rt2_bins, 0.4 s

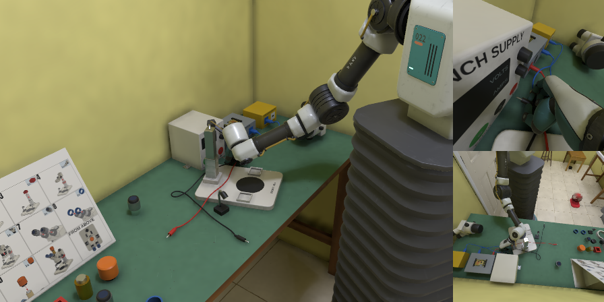R 298 -601 717, 25 -26 -93, -78 -63 -4, 0, tips 17 36 105, 19 57 107, 6 44 67, -10 41 59, -21 40 53. Base. Camera 757 680 1570, -28 -81 -51, -94 35 -4

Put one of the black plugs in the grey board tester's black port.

0 124 136 146 125 133 130 255 127 125 130 128 131 130 128 128 126 128 129 127 128 129 127 128 128 128
